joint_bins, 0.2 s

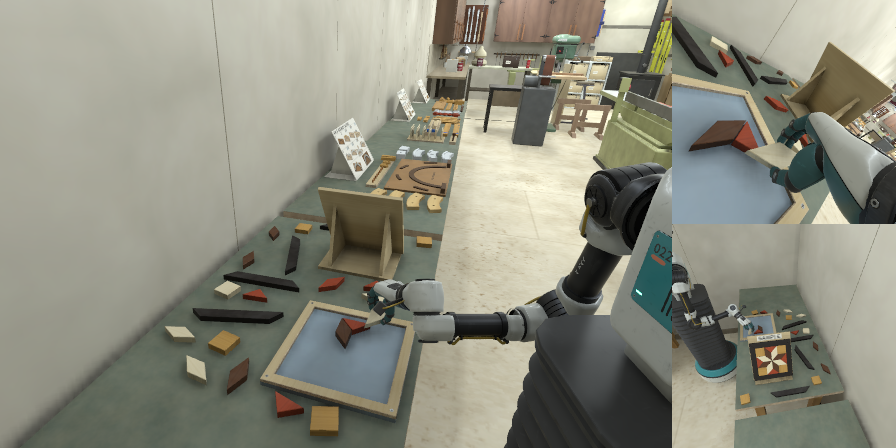R joints -10 16 104 -36 -75 75, 367 -438 72, 12 -28 -95, 40 -87 30, 36, tips 15 21 124, 24 72 125, 6 72 125, -10 42 56, -22 42 51. Torso joints 418. Base. Camera 505 417 745, -2 -90 -43, -100 2 1

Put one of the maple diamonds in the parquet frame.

127 129 129 129 128 129 56 128 128 128 128 128 128 128 128 128 128 128 128 128 128 128 128 148 147 132
